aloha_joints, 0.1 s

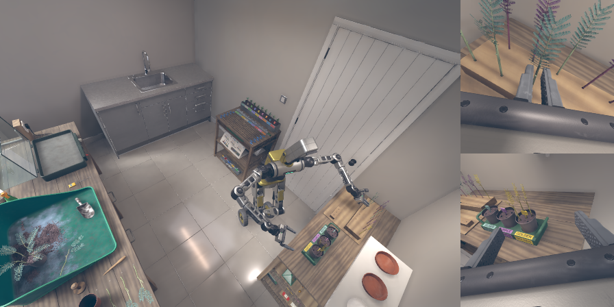R joints 102 66 -114 97 -4 20 -88, 568 -209 187, 61 75 -26, 77 -63 0, 110. L joints 48 89 -68 90 15 -40 -88, 483 658 88, 67 60 -43, 67 -75 0, 13. Torso joints 384. Base. Camera 805 -892 1475, -62 30 -73, 33 94 11
[0.837, 1.554, -1.190, 1.579, 0.259, -0.699, -1.542, 0.12, 1.775, 1.150, -1.985, 1.692, -0.061, 0.355, -1.542, 1.00, 0.384, 0.000, 0.000, 0.000]

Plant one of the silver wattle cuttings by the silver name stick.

[0.840, 1.534, -1.187, 1.547, 0.259, -0.687, -1.553, 0.12, 1.774, 1.150, -1.985, 1.692, -0.061, 0.356, -1.543, 1.00, 0.384, 0.000, 0.000, 0.000]
